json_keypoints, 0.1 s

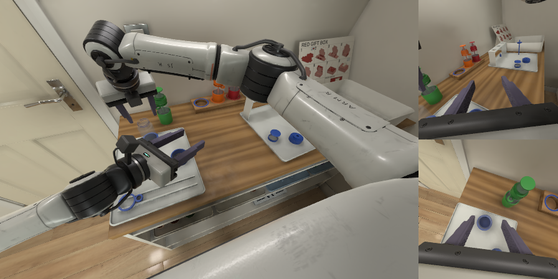R 597 63 1025, 40 7 -91, 18 -98 1, 73. L 435 -70 1017, 53 -79 -32, -83 -56 0, 72. Base. Head -20 49. Camera 143 -26 1342, 62 -23 -75, -34 -94 0
{"right": {"points": [548.5, 55.0, 1134.5, 588.8, 108.6, 1024.7, 605.3, 17.3, 1025.4]}, "left": {"points": [370.7, 24.1, 1055.0, 396.2, -96.1, 1016.9, 472.8, -44.4, 1017.4]}, "base": [0.0, 0.0, 0.000], "head": [-0.351, 0.849]}

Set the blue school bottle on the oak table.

{"right": {"points": [548.9, 61.6, 1106.3, 586.7, 115.7, 995.9, 603.6, 24.6, 995.9]}, "left": {"points": [370.8, 23.3, 1054.8, 396.1, -96.9, 1016.6, 472.7, -45.3, 1016.9]}}
